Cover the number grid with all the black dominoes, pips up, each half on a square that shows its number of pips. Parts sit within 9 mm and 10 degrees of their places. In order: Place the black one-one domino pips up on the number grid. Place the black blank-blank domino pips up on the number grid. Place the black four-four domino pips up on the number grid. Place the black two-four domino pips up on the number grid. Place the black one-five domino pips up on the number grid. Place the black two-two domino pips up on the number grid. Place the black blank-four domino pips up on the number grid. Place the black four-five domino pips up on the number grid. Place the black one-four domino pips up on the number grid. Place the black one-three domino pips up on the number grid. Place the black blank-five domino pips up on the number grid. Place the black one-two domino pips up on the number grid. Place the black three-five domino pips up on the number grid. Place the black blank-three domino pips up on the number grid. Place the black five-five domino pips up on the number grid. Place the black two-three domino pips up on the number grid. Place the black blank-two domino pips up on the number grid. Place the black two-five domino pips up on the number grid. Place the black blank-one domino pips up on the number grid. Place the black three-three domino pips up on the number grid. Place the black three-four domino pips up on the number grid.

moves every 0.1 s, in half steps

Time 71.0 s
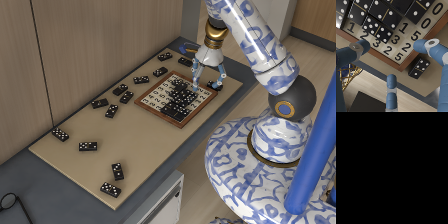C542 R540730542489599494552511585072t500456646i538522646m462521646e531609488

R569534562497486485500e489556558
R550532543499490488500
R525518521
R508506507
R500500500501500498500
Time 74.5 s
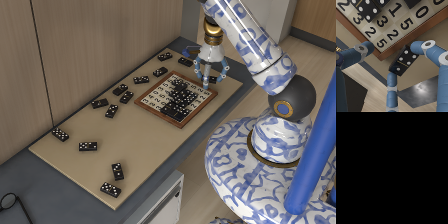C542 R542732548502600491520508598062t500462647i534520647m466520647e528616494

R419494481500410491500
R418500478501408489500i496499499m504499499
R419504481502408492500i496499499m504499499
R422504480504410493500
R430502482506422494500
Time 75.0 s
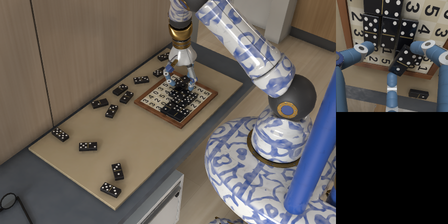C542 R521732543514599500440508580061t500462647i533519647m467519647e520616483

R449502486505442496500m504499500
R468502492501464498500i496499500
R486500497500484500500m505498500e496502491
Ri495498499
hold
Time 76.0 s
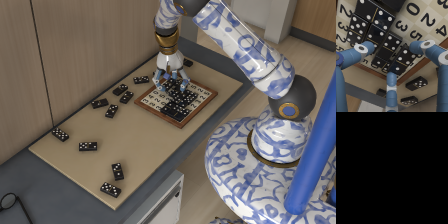C542 R514734542516598508420508559060t500462647i533518647m467518647e518616479

R502522501
R502516501i494500499
R504510500m506500499
R505506498
R504502497500502500500
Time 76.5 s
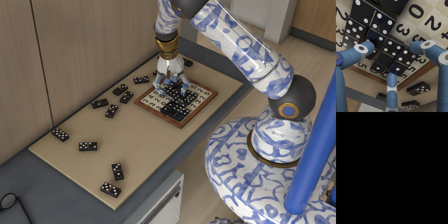C542 R514737541516598509420508559060t500462647i533519647m467519646e517619479

hold
hold
R502502501t500497499i497501499m504501499
Rt500493500i501504500m499503500
Rt500494500i502504500m498503500
Ri502504500m498503500
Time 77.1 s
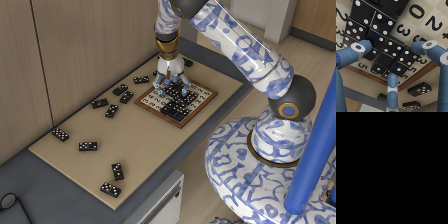C542 R514738541516598508420508560067t500457647i534522647m466521646e517619480

Ri502502500m498502500
R500498500i503500500m497501500
R500488500i503499500m497500500
R500478500
R500476500
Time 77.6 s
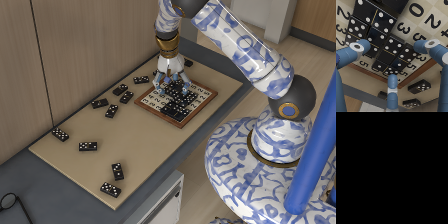C542 R515735542516598509420508560072t500456647i538522647m463523646e517617479

R498480499
R500488500
R500496500
hold
hold
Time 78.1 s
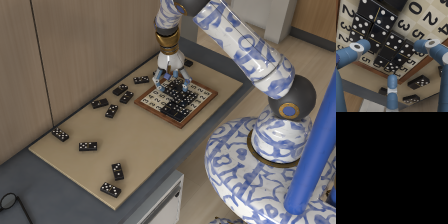C542 R514733541516598508420508560072t500456647i538522646m462523646e518616478

R499492497500498500500t500503500i498498500m502498500
R498486492500492500500t500509500i493496500m507495500
R487484470499474502500t500512500i490494500m510494500
R473488445498454504500t500512500i490494500m510494500
R464492419496436503500t500503499i497498499m503498499
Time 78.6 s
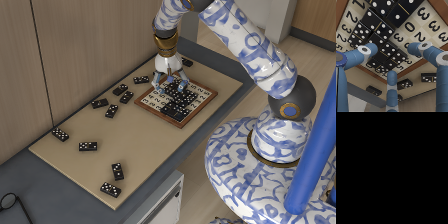C542 R510730533512599511408507538049t500468647i529516647m471517646e521610474

R458496406496424503500t500504499i496497499m504497499
R455500403496420503500t500502500i497498500m503498500e525464463
R456500401494418503500t500504500i496498500m503498500e523470469
R454500400493418501500m502499500
R455500403493420501500t500499500i500501500m499501500
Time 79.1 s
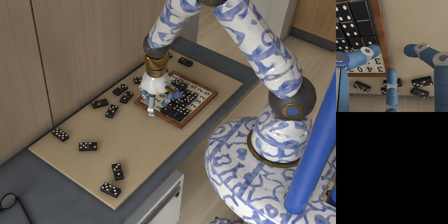C542 R499729509502599512405505470042t500472646i525514646m474515646e528601464

R454500404493420501500t500499501i500500501m500500501
R453498402492418498500
R453500402493418496500
R452502404495420497500t500501500
R452508404495420497500
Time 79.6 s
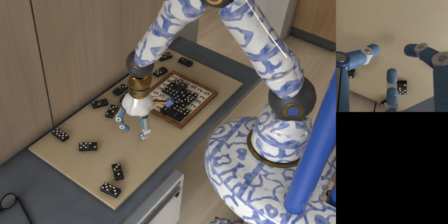C542 R485730480497600505459503409043t500471647i525515647m474515647e529599459

R455516403493420496500
R454526404496420495500
R457530408496424495500e464532478
R466524425497440496500
R476516448498458499500
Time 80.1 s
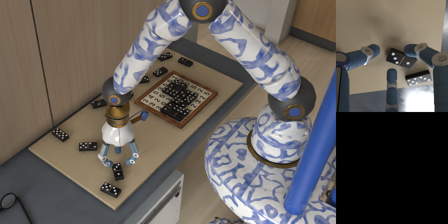C542 R474736457500600500524501403042t500471647i525514647m474515647e521606454

R487508474498478499500
R497504494
R500500500
hold
hold
hold
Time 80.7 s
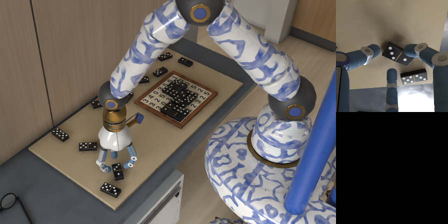C542 R473737455500600500529500404042t500471647i525514647m474515647e520607454

R500510500
R502520501
R502520501
R500514500
hold
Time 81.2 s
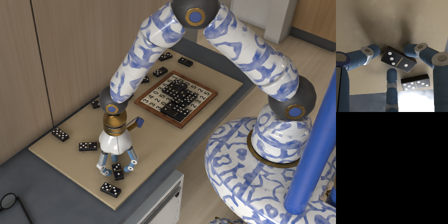C542 R473741455500600500529500404042t500471647i525514647m474515647e518610454

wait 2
Rt500504500i497498500m503498500
Rt500506500i495497500m505497500
Rt500506500i495497500
Rt500506500i495497500m505497500
Rt500502499i498499499m502499499
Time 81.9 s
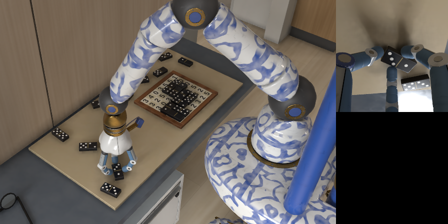C542 R473741455500600500529500404031t500478647i520512647m479512647e518610454

Rt500505498i494497498m506497498
Rt500505498i493496497m507496497
Rt500505498
hold
hold
R500496500
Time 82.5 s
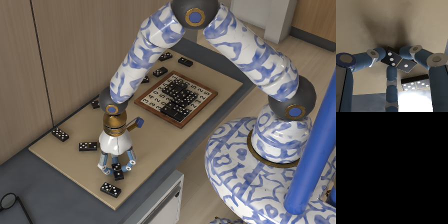C542 R473741455500600500529500404027t500480646i519511647m481511646e518610454

R502478501
R507460508500506500500
R521456532498526499500
R539466558497546496500
R555480580497564494500
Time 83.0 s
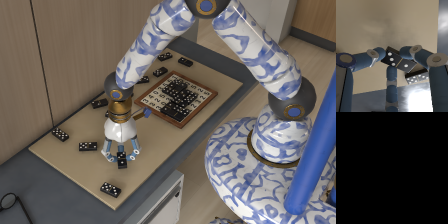C542 R478733461501600499511499401027t500480646i519511647m481511646e524603457

R565492594497576494500
R571498600495582493500
R571500600494582494500e521492545
R572500603494582494500e522494548
R570500602493582496500e523498554
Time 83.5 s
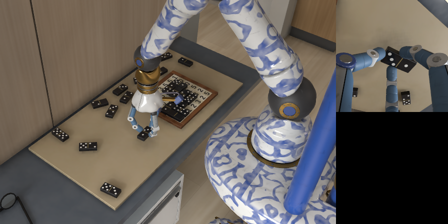C542 R494732485503600493447495415027t500480646i519511647m481511646e531600470

R570500602492582498500
R571500600492580498500
R573500601492580498500
R573500601493580501500
R574500599494582503500
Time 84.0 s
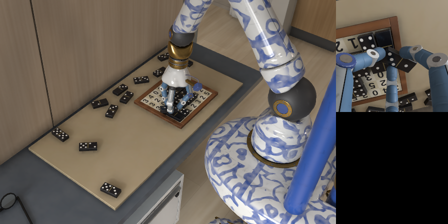C542 R513732511496599485403492477027t500480646i519511647m481511646e540601486

R572502598494582503500e532512554
R570504597495580504500e529516552
R566504593497574505500e528518549
R556504573497560505500
R540502551498544504500
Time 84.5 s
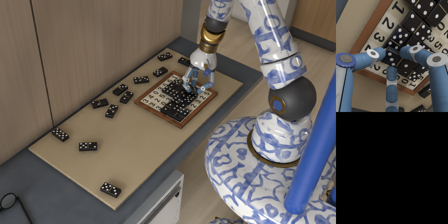C542 R532733539480597488415489552027t500480646i519511647m481511646e548605500

R520500527500524500500
R505500507
R498500499502500501500
hold
R500500500
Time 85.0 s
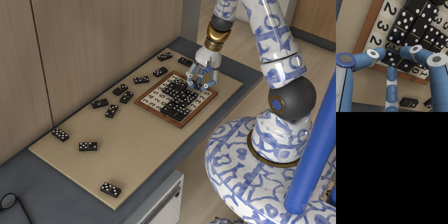C542 R535733542478597491421488561027t500480646i519511647m481511646e549605501

R500502500
R500510500503500504500t500503499i493497497m507498497
R500520500505502507500
R500522500
R499516497
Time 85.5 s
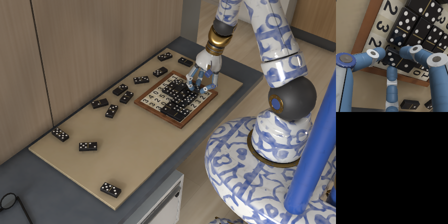C542 R535736542475597493422484561027t500480646i519511646m481511646e551607504

R497510496
R497506496
hold
R498500499
hold
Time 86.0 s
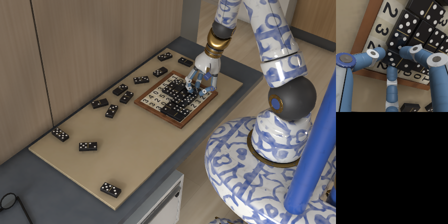C542 R534738542475597493422484561027t500480646i519511646m481511646e551607505

hold
R500500500t500502500i496499499m503499499
R500502500t500499500i499500500m501500500
Ri501500500m499500500
Rt500498500i502501500m499501500
Rt500498500i502501500m498501500
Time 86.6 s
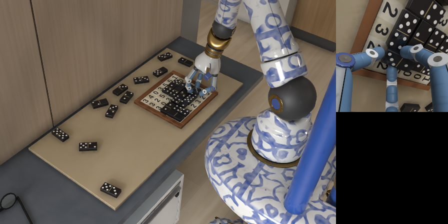C542 R534738542475597493422484561030t500478646i520511646m479512646e551607505

R500498500t500497500i503502500m498502500
R500488500t500494500i506504500m495503500
R501478498t500494500i505503500m497502500
R501476498i503502500
R500480500
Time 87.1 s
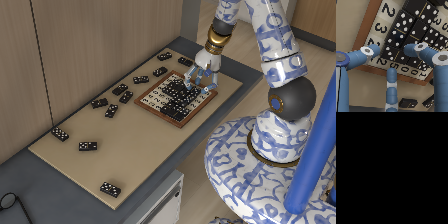C542 R534734542475597493422484561041t500471646i525514646m475514646e551605502

hold
R500496500
hold
hold
R498488504t500497500i502502500m497502500
R493476508501500498500t500491500i507504500m492505500
